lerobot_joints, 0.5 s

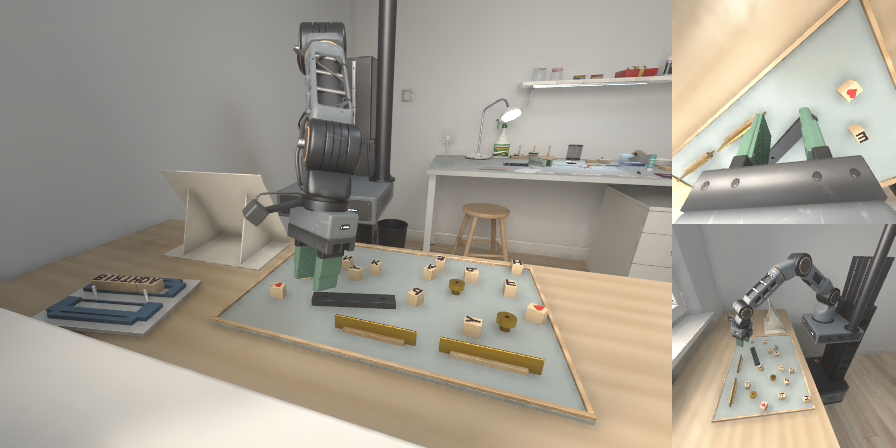R joints -22 50 77 -12 48 61, 603 193 83, 16 -10 -98, -51 -86 0, 38. Torso joints 458. Base. Camera 996 362 312, -89 -31 -33, -32 95 -1
{"j1.pos": -22.4, "j2.pos": 49.7, "j3.pos": 76.5, "j4.pos": -12.0, "j5.pos": 47.8, "j6.pos": 60.6, "grip.pos": 40, "t1.pos": 458.1, "forward.pos": 0.0, "left.pos": 0.0, "turn_left.pos": 0.0}

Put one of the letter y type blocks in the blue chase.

{"j1.pos": -35.8, "j2.pos": 58.5, "j3.pos": 60.5, "j4.pos": -14.2, "j5.pos": 52.7, "j6.pos": 58.7, "grip.pos": 40, "t1.pos": 458.0, "forward.pos": 0.0, "left.pos": 0.0, "turn_left.pos": 0.0}
